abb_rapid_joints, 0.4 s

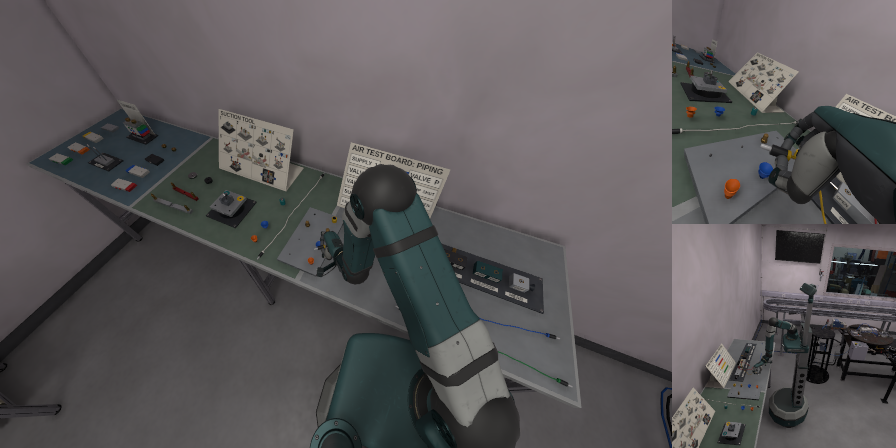R joints -43 54 125 -58 24, 422 381 1010, 12 44 -89, 87 38 31, 1, tips 18 36 105, 19 58 107, 6 45 63. Torso joints 858. Base. Head 18 55. Camera 9 195 1799, 55 18 -82, 31 -95 0
MoveAbsJ [-43.4,54.5,124.9,-57.8,23.6], vmax, fine, tool0;
g_MoveTo 1.0;
Set_thumb [18.2,35.6,105.4];
Set_index [19.5,58.1,107.3];
Set_middle [6.5,45.1,62.5];
Set_torso [858.3];
Set_base [0.0,0.0,0.0];
Set_head [17.9,54.9];

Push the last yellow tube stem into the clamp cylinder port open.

MoveAbsJ [-39.3,45.9,127.8,-56.2,4.7], vmax, fine, tool0;
g_MoveTo 0.0;
Set_thumb [19.3,44.6,100.7];
Set_index [20.9,49.2,102.3];
Set_middle [6.4,45.0,62.7];
